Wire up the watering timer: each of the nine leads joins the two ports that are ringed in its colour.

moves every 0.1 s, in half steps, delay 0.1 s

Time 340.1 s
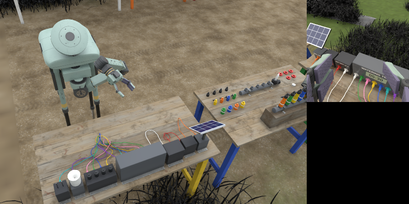C545 R475775544570544444438500422080e457807642

hold
hold
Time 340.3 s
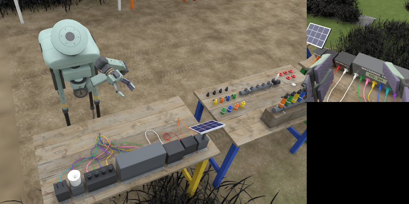C545 R475775544570544444438500422080e457807642

done
